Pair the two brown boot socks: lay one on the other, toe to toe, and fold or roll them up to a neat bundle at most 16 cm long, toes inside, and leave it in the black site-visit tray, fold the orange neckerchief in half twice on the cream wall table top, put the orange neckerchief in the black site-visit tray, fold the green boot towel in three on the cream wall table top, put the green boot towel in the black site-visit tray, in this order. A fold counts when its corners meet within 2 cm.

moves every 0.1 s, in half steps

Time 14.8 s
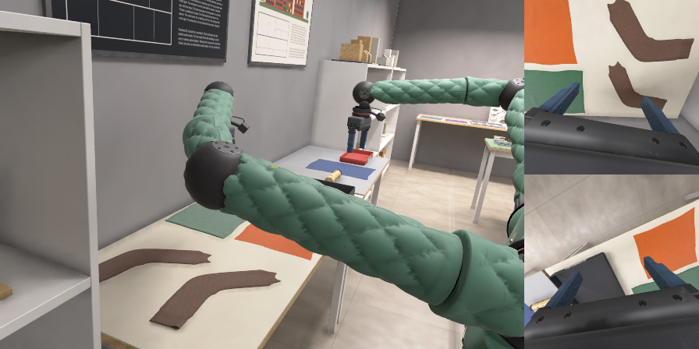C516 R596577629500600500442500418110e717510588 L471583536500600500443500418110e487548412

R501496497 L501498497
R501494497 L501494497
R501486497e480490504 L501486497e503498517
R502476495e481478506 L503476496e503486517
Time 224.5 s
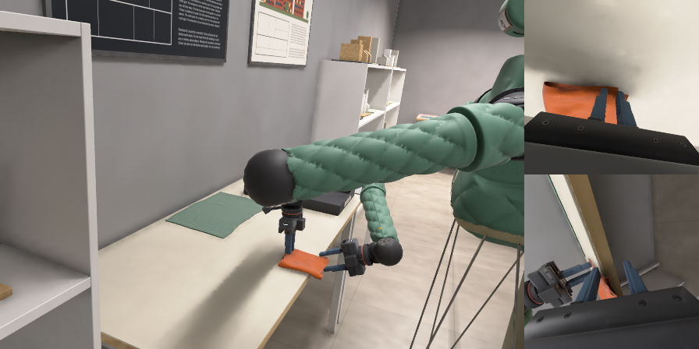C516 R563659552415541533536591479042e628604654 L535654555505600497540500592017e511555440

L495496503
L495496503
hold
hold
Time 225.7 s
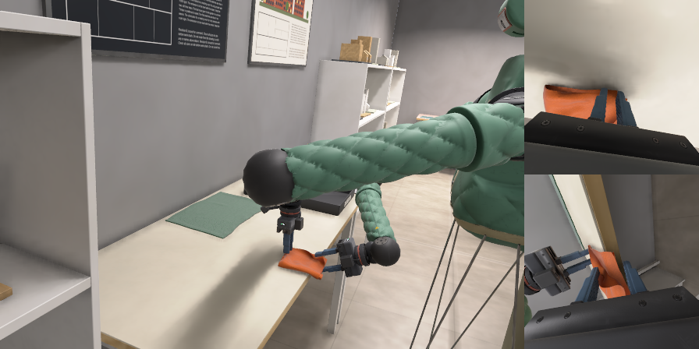C516 R557655544416543533537590479042e621606647 L533653556505600498540500592017e511555440

R498470497
R503470501
R503476501
R503484501
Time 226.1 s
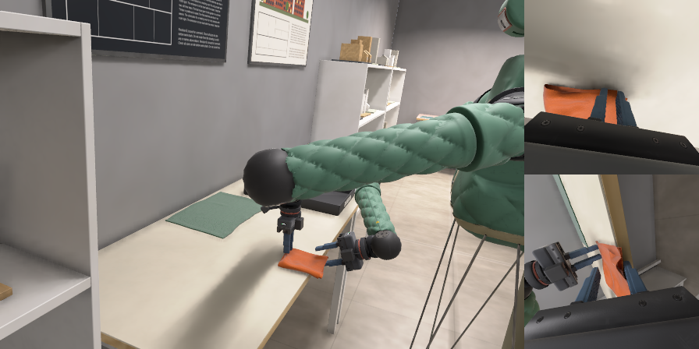C516 R557650544416543533538590479042e620604647 L533653556505600498540500592017e511555440

hold
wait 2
R501498502500500500460
R500498500500500500460
R498498501498500501460 L503494501
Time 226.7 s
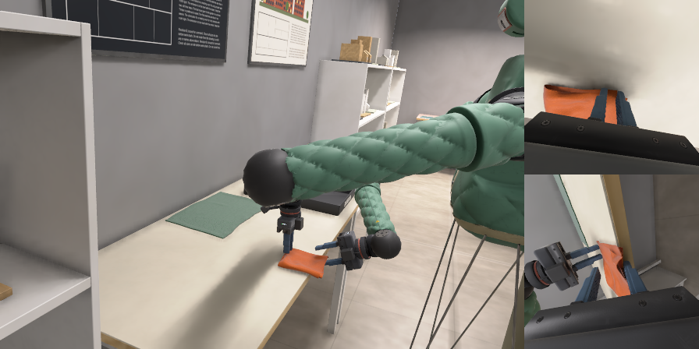C516 R557649544416543533538590479034e620604647 L533653556505600498540500592017e511555440

R499500503498498501466e496490505 L502490499
R499502503 L501474497
R501500502500500500500 L500458496e495478496
R503500501 L496440489e494466485
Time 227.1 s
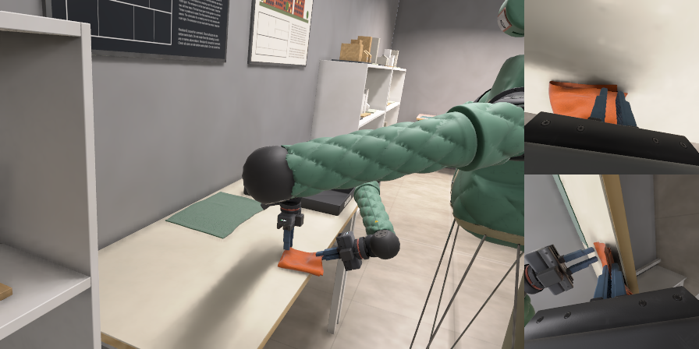C516 R556650544416543533538590479003e620603648 L533649555505600498540500592017e511552439

L494432481e496464477
L496452484
hold
hold
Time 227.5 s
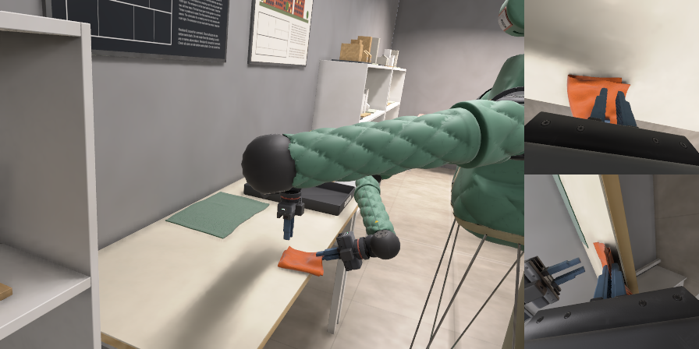C516 R557650544416543533538590479003e620603648 L532640552505600498540500592017e510547435

L501498502
hold
hold
R498480501499500494500 L477482479501504502500
